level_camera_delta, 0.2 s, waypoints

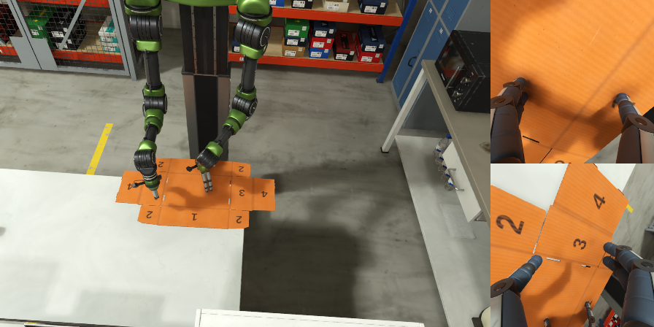R -366 1460 1028, -18 92 34, -44 -38 81, 92, tips 0 -55 145, 12 54 147, -12 54 147. L -132 1540 1152, 1 100 -2, -40 2 91, 126, tips 0 76 145, 12 -75 146, -12 -75 146. Base. Camera 2354, 4 77 63, 100 -5 0

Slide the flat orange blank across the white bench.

R532486428508501504501t500500500i500500500m500500500 L500505505497499500489t500497501i500513504m500514505 B500500500
